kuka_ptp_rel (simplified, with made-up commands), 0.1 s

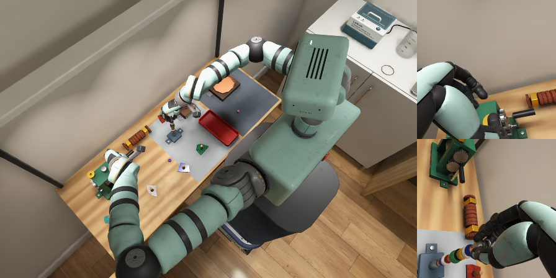R joints 76 17 -71 93 71 -76 64, 425 139 996, -1 -1 -100, 64 77 -1, 7, tips 13 33 105, 21 50 105, 5 54 105. L joints 47 111 -64 128 66 -34 97, 408 380 1053, 13 -35 -93, -93 -36 0, 14, tips 14 -21 90, 14 -58 92, 6 -36 62. Torso joints 323. Base. Camera -21 432 1970, 26 -31 -91, -71 -70 3

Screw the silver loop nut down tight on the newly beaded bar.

R: PTP_REL {A1 0.78, A2 -2.29, A3 -0.68, A4 -0.47, A5 -0.07, A6 -8.32, A7 14.34}
R: GRIP(0.0)
R: SET_thumb({thumb_x 0.1, thumb_y 2.1, thumb_z -1.1})
R: SET_index({index_x 0.0, index_y -0.9, index_z -0.5})
L: PTP_REL {A1 0.03, A2 -0.06, A3 0.03, A4 0.02, A5 0.02, A6 -0.13, A7 0.06}
L: GRIP(13.9)
